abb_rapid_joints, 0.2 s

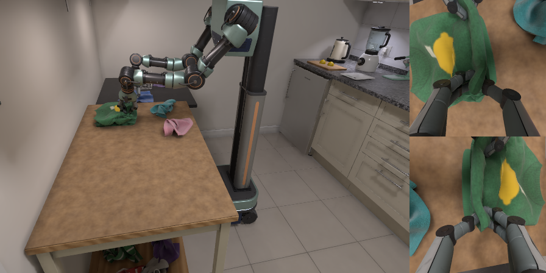R joints 27 -9 70 12 -86 -5, 600 -82 83, 17 35 -92, 97 11 22, 1, tips 0 -3 144, 12 15 148, -12 16 145. L joints 32 -10 62 13 -86 -6, 602 58 80, 10 -39 -92, -97 16 -17, 1, tips 0 5 144, 12 -12 148, -12 -16 144. Torso joints 787. Base. Camera 429 1305 632, -17 -85 -50, -98 17 5
T_ROB_R: MoveAbsJ [27.2,-9.2,70.0,11.8,-86.1,-5.0], vmax, fine, tool0;
T_ROB_R: g_MoveTo 1.0;
T_ROB_R: Set_thumb [0.0,-2.5,143.9];
T_ROB_R: Set_index [11.5,14.8,147.7];
T_ROB_R: Set_middle [-11.5,16.3,145.5];
T_ROB_L: MoveAbsJ [31.6,-10.3,62.2,13.4,-86.3,-6.4], vmax, fine, tool0;
T_ROB_L: g_MoveTo 1.4;
T_ROB_L: Set_thumb [0.0,4.7,144.4];
T_ROB_L: Set_index [11.5,-11.8,148.1];
T_ROB_L: Set_middle [-11.5,-15.9,144.4];
Set_torso [786.7];
Set_base [0.0,0.0,0.0];

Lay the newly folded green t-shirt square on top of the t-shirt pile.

T_ROB_R: MoveAbsJ [26.5,-9.5,71.6,10.7,-87.9,-5.2], vmax, fine, tool0;
T_ROB_R: g_MoveTo 0.2;
T_ROB_R: Set_thumb [0.0,20.4,128.8];
T_ROB_R: Set_index [11.5,-11.0,135.9];
T_ROB_R: Set_middle [-11.5,-1.7,137.9];
T_ROB_L: MoveAbsJ [31.2,-10.8,63.3,12.6,-88.2,-5.6], vmax, fine, tool0;
T_ROB_L: g_MoveTo 0.0;
T_ROB_L: Set_thumb [0.0,-19.6,128.3];
T_ROB_L: Set_index [11.5,15.2,134.4];
T_ROB_L: Set_middle [-11.5,-3.3,138.8];
